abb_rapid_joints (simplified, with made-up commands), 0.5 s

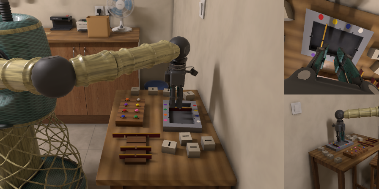R joints 102 19 83 83 101 88 -133, 813 57 74, 1 0 -100, 28 -96 0, 28. Torso joints 505. Camera 1009 -863 571, -32 84 -45, 94 35 0
MoveAbsJ [101.9,18.9,82.9,83.2,101.1,88.0,-132.9], v10, fine, tool0;
g_MoveTo 28.0;
Set_torso [504.6];

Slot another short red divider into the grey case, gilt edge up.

MoveAbsJ [102.7,33.4,83.0,94.7,100.6,89.3,-137.7], v300, fine, tool0;
